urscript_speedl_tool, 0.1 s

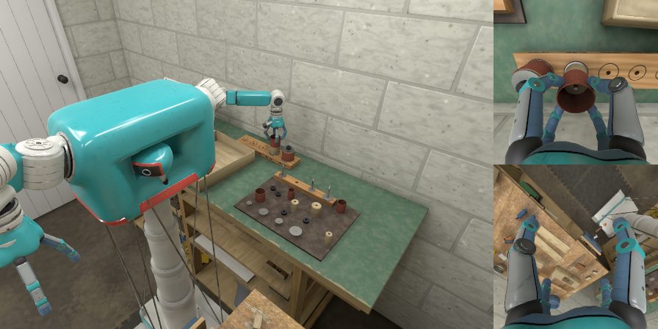R -370 447 302, -5 100 -7, 68 9 73, 126, tips 0 -73 123, 72 0 123, 0 72 123, -72 0 123. L 139 781 1344, 1 100 0, -100 1 -5, 48, tips 0 30 123, 30 0 123, 0 -31 123, -31 0 123. Base. Camera 901, -1 58 82, 100 1 0

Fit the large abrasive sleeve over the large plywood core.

speedl(in_tool([0.000, 0.000, 0.000, 0.00, 0.00, 0.00]), a=5) # right
rq_move(0) # right
set_thumb([0.000, 0.000, 0.000]) # right
set_index([0.000, 0.000, 0.000]) # right
set_middle([0.000, 0.000, 0.000]) # right
set_ring([0.000, 0.000, 0.000]) # right
speedl(in_tool([0.000, 0.000, 0.000, 0.00, 0.00, 0.00]), a=5) # left
rq_move(188) # left
set_thumb([0.000, 0.000, 0.000]) # left
set_index([0.000, 0.000, 0.000]) # left
set_middle([0.000, 0.000, 0.000]) # left
set_ring([0.000, 0.000, 0.000]) # left
set_base([0.000, 0.000, 0.00])
